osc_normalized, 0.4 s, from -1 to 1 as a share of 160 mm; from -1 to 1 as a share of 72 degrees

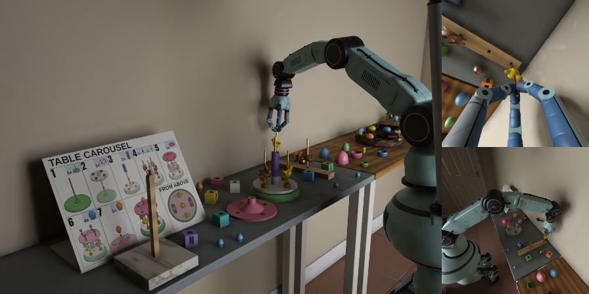R 574 -348 966, 12 -3 -99, 97 -21 12, 1, tips 0 -7 146, 9 5 146, -7 3 146. Base. Camera -99 1247 1354, 50 -83 -26, -86 -51 -2

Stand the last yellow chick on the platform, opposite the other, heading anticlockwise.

[-0.096, 0.390, 0.277, -0.013, 0.018, 0.309, 1.00, 0.000, 0.000, 0.000, 0.000, 0.000, 0.000, 0.011, 0.000, 0.001, 0.000, 0.000, 0.000]
